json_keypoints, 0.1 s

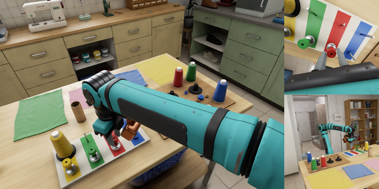R 430 31 75, 0 0 -100, 35 -94 0, 33. Camera 68 211 579, 58 -53 -63, -71 -71 -6
{"arm": {"points": [430.4, 31.9, 194.7, 421.3, 56.4, 74.6, 439.7, 6.4, 74.8]}}

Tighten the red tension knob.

{"arm": {"points": [430.2, 32.0, 194.8, 409.4, 53.3, 74.7, 451.4, 10.1, 74.9]}}
